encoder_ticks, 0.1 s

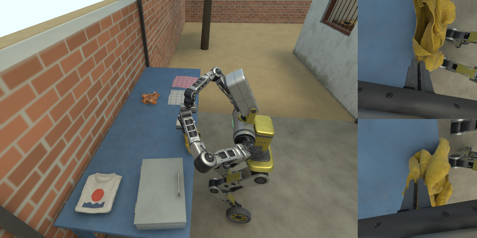R joints 131 20 -113 94 -53 77 148, 425 -43 161, 6 7 -100, -99 -9 -6, 4. L joints 113 43 -88 105 115 -86 -20, 412 105 173, 6 -29 -96, -100 -9 -3, 2. Torso joints 240. Base. Camera 264 947 1013, 17 -74 -65, -98 -21 -1
3540,2278,760,3121,1443,2925,3734,4,3332,2535,1047,3242,3360,1074,1818,2,240,0,0,2048

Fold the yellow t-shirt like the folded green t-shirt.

3500,2257,743,3074,1421,2908,3707,0,3298,2521,1030,3204,3323,1091,1782,3,241,0,0,2048
